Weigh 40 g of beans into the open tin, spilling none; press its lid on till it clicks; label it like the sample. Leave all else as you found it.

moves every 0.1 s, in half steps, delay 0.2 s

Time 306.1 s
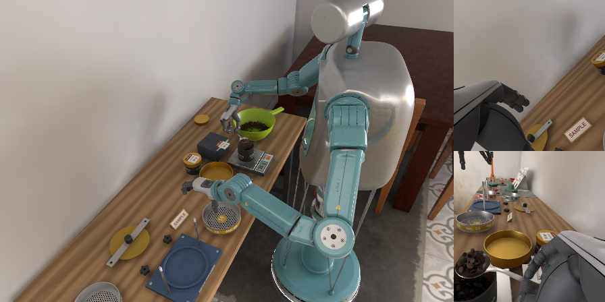C541 R490743559525583451414495449000t518535607i520553608m507545565e566694584 L463711430475595516580530448096t515512623i521394624m504394625e551676365

hold
Rt501505498i500496498
R500500502
hold
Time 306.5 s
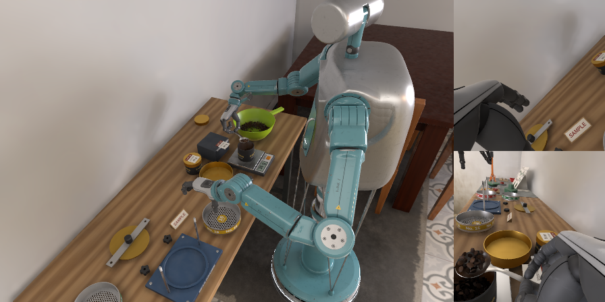C541 R490743559525583451414496449000t518535607i519553608m507545565e566694584 L463711430475595516580530448096t515512623i521394624m504394625e551676365

hold
hold
hold
hold
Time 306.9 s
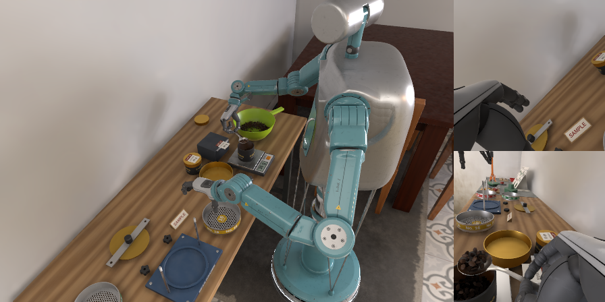C541 R490743559525583451414496449000t518535607i519553609m507545565e566694584 L463711430475595516580530448096t515512623i521394624m504394625e551676365

hold
hold
R498492499511496512500
R495484497523492525500
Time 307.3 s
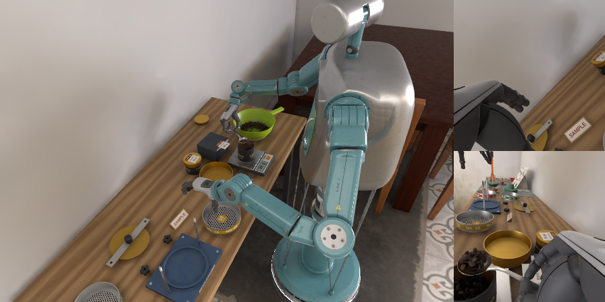C541 R490743559525583451414496449000t518535607i519553609m507545565e566694584 L463711430475595516580530448096t515512623i521394624m504394625e551676365

R498474492535486543500
R502468489545482557500
R510466483548482562500
R519466477544484563500e584518508
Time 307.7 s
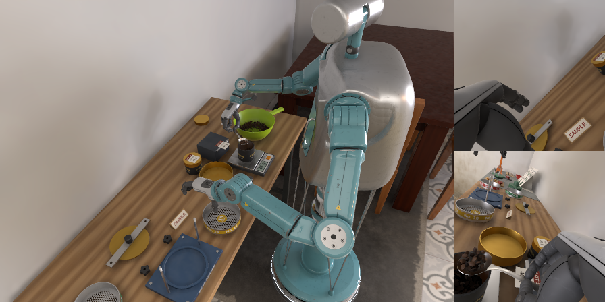C541 R488738559502597475422486439000t518535607i519553609m507545565e575696588 L463711430475595516580530448096t515512623i521394624m504394625e551676365

R526470473538488563500
R533474474534490562500
R539480472533490560500
R543484473531490560500
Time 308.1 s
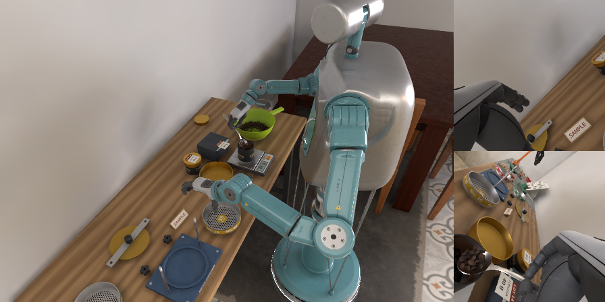C541 R492732554458591504438475426000t518535607i519553609m507545565e594700588 L463711430475595516580530448096t515512623i521394624m504394625e551676365

R545488473530490563500
R549494472530490565500
R555502472531488569500
R556508476532490573500e542466529
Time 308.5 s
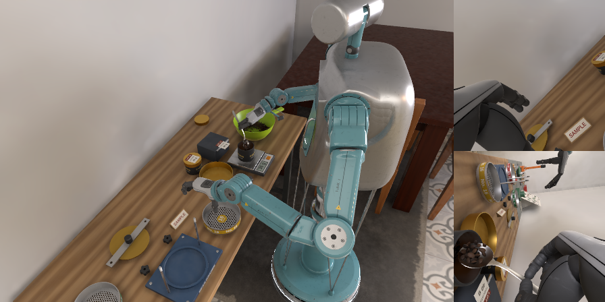C541 R500728549422560518457470415000t518536607i519553609m507545565e615700584 L463711430475595516580530448096t515512623i521394624m504394625e551676365

R553516481530492571500e503470538
R548520486524492566500e474484535
R540518488519492555500e462496522
R529514493514494542500e468506506
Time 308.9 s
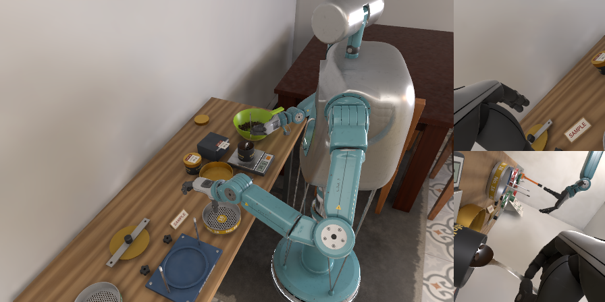C541 R511729544402510519479474406000t518536607i519553609m507545565e618694590 L463711430475595516580530448096t515512623i521394624m504394625e551676365

R514506497508496523500
R504502499502498510500
R500500500
hold
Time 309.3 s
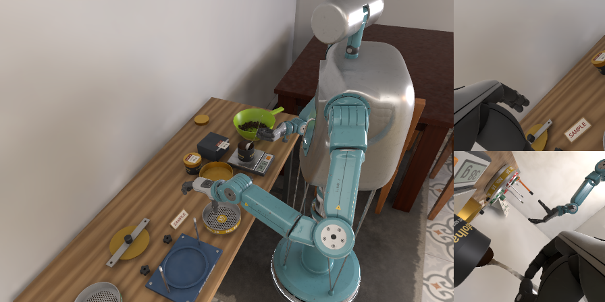C541 R515730543402490516486477404000t518536607i519553609m507545565e613695591 L463711430475595516580530448096t515512623i521394624m504394625e551676365

hold
hold
hold
R496496501499502494500
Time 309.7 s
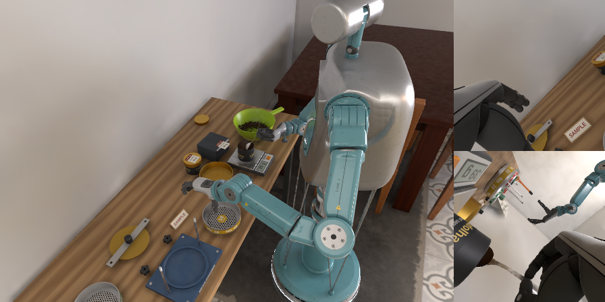C541 R515731543402489516487477404000t518536607i519553609m507545565e613695591 L463711430475595516580530448096t515512623i521394624m504394625e551676365

R477480508489506470500
R456466515480510443500
R452462514476508434500
R459470510476506442500
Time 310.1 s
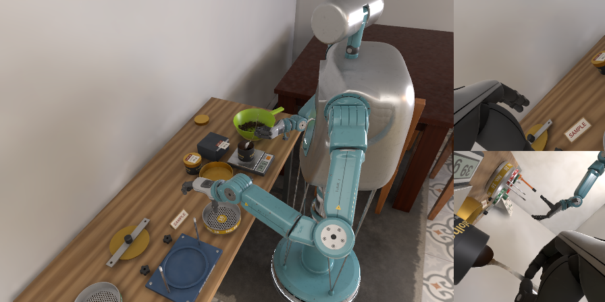C541 R511728544402505520480474406000t518536607i519553609m507545565e614694592 L463711430475595516580530448096t515512623i521394624m504394625e551676365

R463478509478504450500e531562390
R464484515478506452500e491560401
R453492528473510439500e434548442
R443496535466512426500e386536478
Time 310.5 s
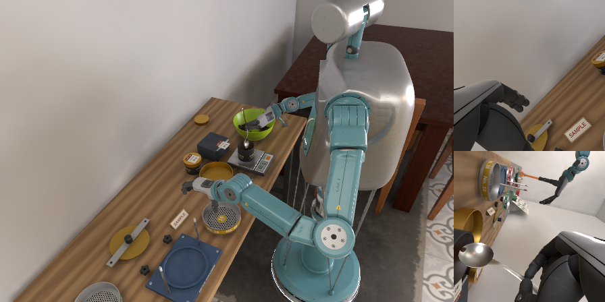C541 R502723547416551519462469413000t518536607i519553609m507545565e620703575 L463711430475595516580530448096t515512623i521394624m504394625e551676365

R455496527473510441500
hold
hold
R504500499500500500500
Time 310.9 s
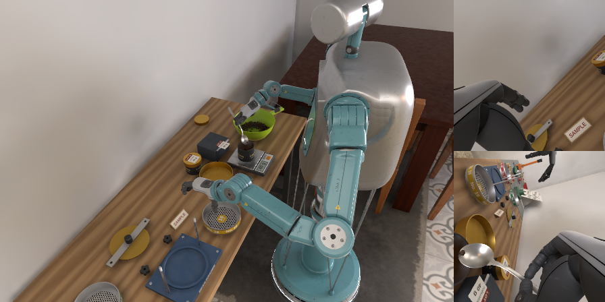C541 R494724553442581511445471421000t518536607i519553609m507545565e603707573 L462711430475596516580530448096t515512623i521394624m504394625e551676365

hold
hold
hold
hold
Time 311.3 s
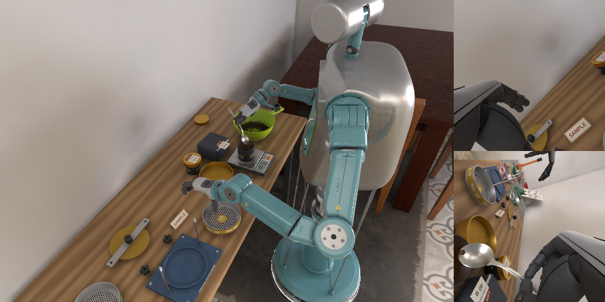C541 R494724552443581511445472421000t518536607i519553609m507545565e602707573 L463711430475595516580530448096t515512623i521394624m504394625e551676365

R496510501501500498500
R491522504
R489530507503500497500
R493530504506500501500
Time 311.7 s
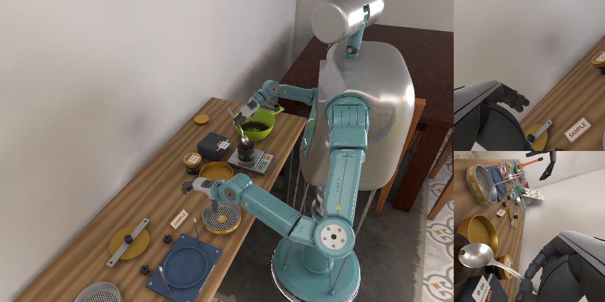C541 R494726553443582512445473421000t518536607i519553609m507545565e601707573 L463711430475595516580530448096t515512623i521394624m504394625e551676365

R505518497512498516500
R521504487519496535500
R538494478527492553500e586484506
R549492472533488566500t499503498i501496497e588464538
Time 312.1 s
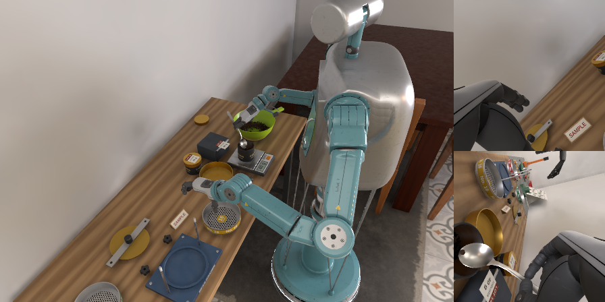C541 R494730552434573518449474418000t518536607i519553609m507545565e607708571 L463711430475595516580530448096t515512623i521394624m504394625e551676365

R551496471531488569500
R547504480528492563500
R545512489527494559500
R549518488529492567500
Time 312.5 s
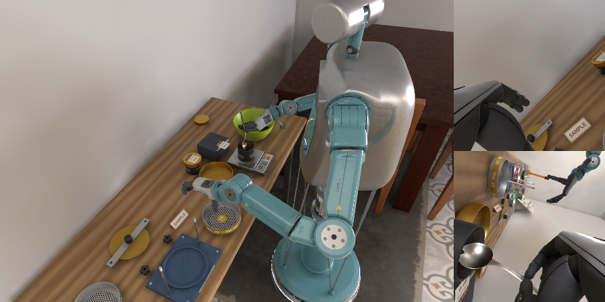C541 R502727547410536523466474409000t518536607i519553609m507545565e619701579 L463711430475595516580530448096t515512623i521394624m504394625e551676365

R553522483528490573500
R549522482522488567500e457522486
R536520487517490552500e453522485
R519512493510494533500e465514490
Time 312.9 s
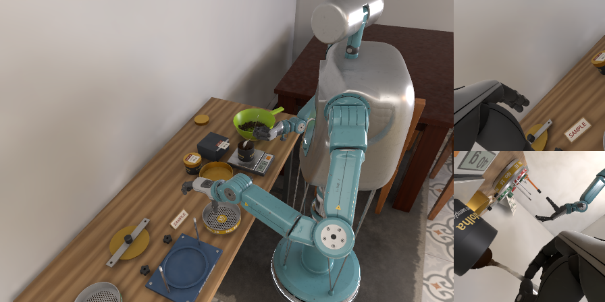C541 R514730543404479518485483403000t518536607i519553609m507545565e611697589 L463711430475595516580530448096t515512623i521394624m504394625e551676365

R508504498504498516500e480506495
Re491502498
R500500500
hold
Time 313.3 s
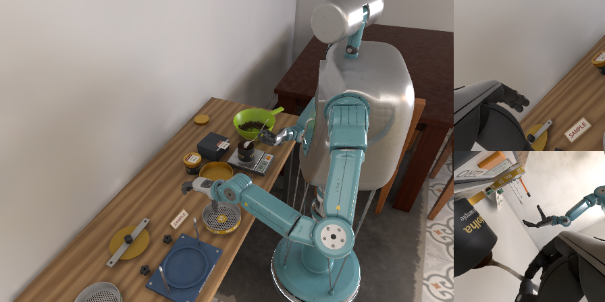C541 R517731542408463514490486401000t518536607i519553609m507545565e605699588 L463711430475595516580530448096t515512623i521394624m504394625e551676365

hold
hold
R494494501498502492500
R477476508488506466500e514472534
R462460511480510441500
